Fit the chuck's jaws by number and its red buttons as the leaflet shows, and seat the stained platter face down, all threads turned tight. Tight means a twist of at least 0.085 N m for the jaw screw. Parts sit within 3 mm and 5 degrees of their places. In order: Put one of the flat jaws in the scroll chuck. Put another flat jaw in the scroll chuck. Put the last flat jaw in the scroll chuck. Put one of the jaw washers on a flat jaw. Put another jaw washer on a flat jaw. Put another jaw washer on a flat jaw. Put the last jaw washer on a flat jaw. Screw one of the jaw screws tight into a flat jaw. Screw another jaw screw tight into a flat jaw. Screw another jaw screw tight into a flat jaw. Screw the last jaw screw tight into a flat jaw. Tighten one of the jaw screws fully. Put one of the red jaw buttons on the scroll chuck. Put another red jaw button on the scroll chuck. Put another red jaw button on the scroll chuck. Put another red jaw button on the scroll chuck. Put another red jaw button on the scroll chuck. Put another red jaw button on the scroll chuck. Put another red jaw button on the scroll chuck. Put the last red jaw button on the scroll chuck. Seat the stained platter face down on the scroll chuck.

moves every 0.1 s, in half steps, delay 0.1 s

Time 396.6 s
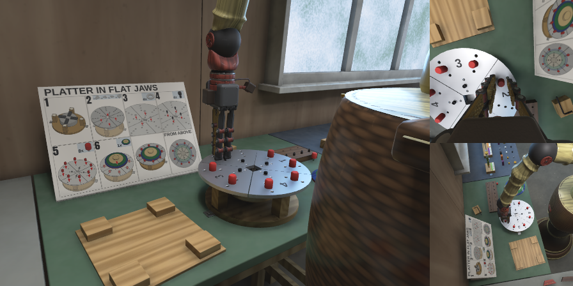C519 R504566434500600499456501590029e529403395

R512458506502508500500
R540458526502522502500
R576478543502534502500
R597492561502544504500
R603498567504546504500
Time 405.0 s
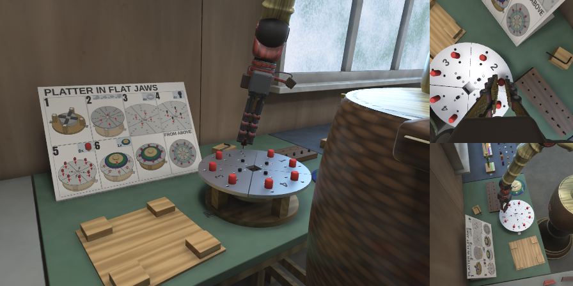C519 R522559444483599501507500600016e550398397

hold
hold
hold
R502498498
hold
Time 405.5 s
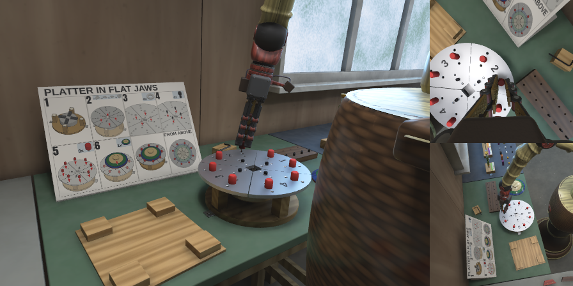C519 R521561444482598501507501600016e550400398

hold
R504498500
R504500500
hold
hold
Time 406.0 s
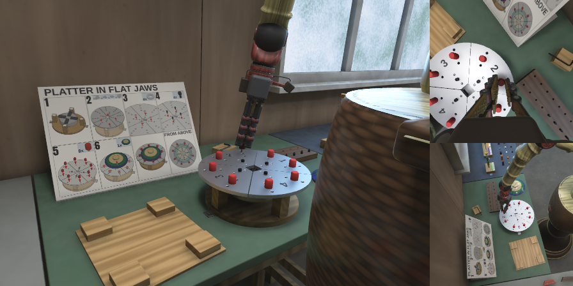C519 R521561445482598501507501600016e550400398

hold
R502496498
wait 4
R502496498
hold
hold
R502504498
R502510496
R502518496
R502518498
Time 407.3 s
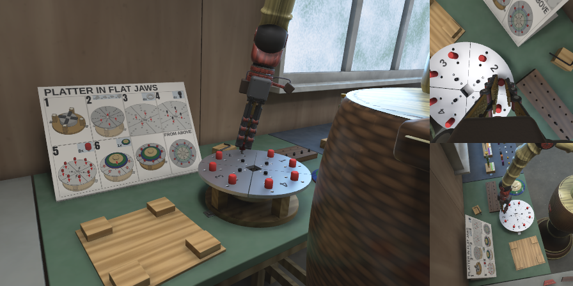C519 R521562444482598500507501600016e550401399

hold
hold
hold
R502498498500500500512
hold
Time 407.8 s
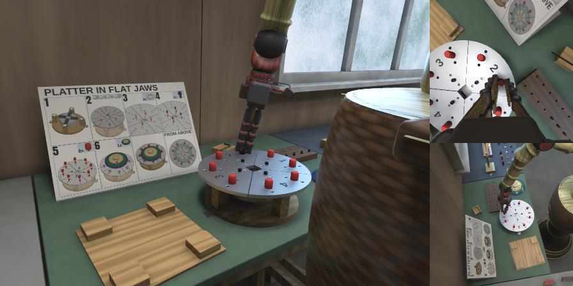C519 R521565444482598501507501600016e550403400

hold
hold
hold
hold
hold
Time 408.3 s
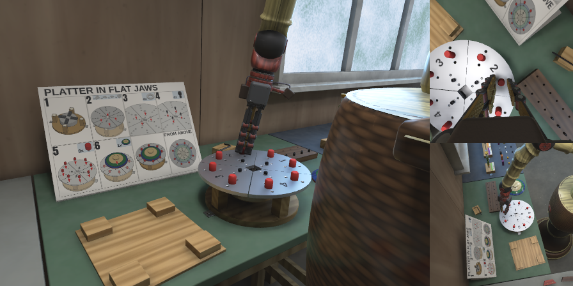C519 R521565444483598500507501600029e550403400

hold
R508476498500502500538
R518460500500506500500
R550460505498512498500
R584478505496520494500
R610492511496526494500
R620496513498528494500
